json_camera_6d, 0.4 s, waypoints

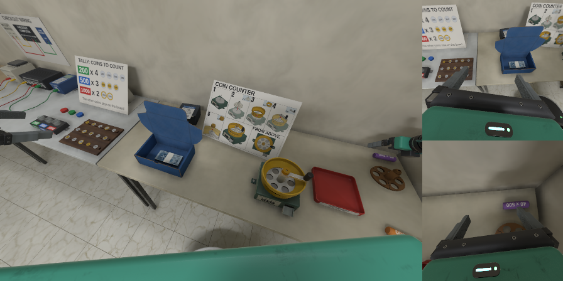R 781 33 693, 12 15 98, 97 18 -15, 110. L -482 -43 418, 31 -13 94, 86 46 -22, 110. Base. Head -4 48. Camera 1445, 0 -67 -74
{"right": {"position": [0.781, 0.033, 0.693], "rotation": [0.202, -0.972, 0.122, 0.972, 0.184, -0.149], "gripper": 0.110}, "left": {"position": [-0.482, -0.043, 0.418], "rotation": [0.404, -0.879, -0.254, 0.860, 0.459, -0.221], "gripper": 0.110}, "base": [0.000, 0.000, 0.000], "head": [-0.069, 0.837]}

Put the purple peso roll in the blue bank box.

{"right": {"position": [0.841, 0.038, 0.700], "rotation": [0.266, -0.958, 0.109, 0.948, 0.239, -0.209], "gripper": 0.110}, "left": {"position": [-0.482, -0.043, 0.418], "rotation": [0.404, -0.879, -0.254, 0.860, 0.459, -0.221], "gripper": 0.110}, "base": [0.000, 0.000, 0.000], "head": [-0.068, 0.837]}
